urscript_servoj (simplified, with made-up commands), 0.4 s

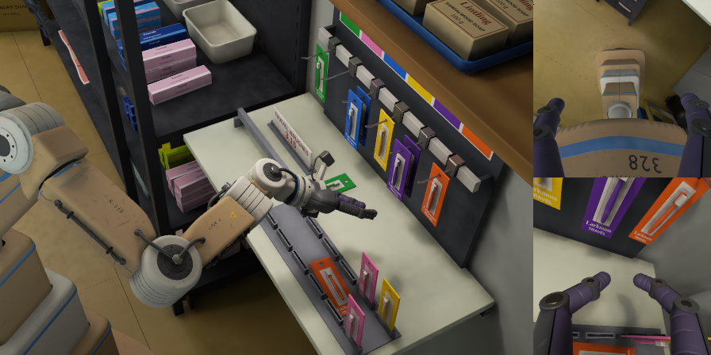R joints -25 59 20 99 -7 -54 141, 373 -735 166, 52 -70 -49, -55 -71 44, 25, tips 0 -21 147, 0 20 147. L joints 161 -14 -120 82 -35 73 -63, 283 -26 437, 0 0 -100, 0 -100 0, 126, tips 0 75 146, 0 -74 147. Torso joints 607. Base. Camera -442 -918 1124, 61 30 -73, 45 -89 1
right: servoj([-0.4394, 1.0292, 0.3538, 1.7265, -0.1233, -0.9495, 2.4526])
right: rq_move(205)
right: set_thumb([0.000, -0.021, 0.147])
right: set_index([0.000, 0.020, 0.147])
left: servoj([2.8042, -0.2530, -2.0897, 1.4351, -0.6160, 1.2656, -1.1032])
left: rq_move(0)
left: set_thumb([0.000, 0.075, 0.146])
left: set_index([0.000, -0.074, 0.147])
set_torso([0.607])
set_base([0.000, 0.000, 0.0000])

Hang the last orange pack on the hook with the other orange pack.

right: servoj([-0.2321, 0.9916, 0.3777, 1.6353, -0.5718, -1.0948, 2.4207])
right: rq_move(204)
right: set_thumb([0.000, -0.022, 0.146])
set_base([0.000, 0.000, -0.0001])
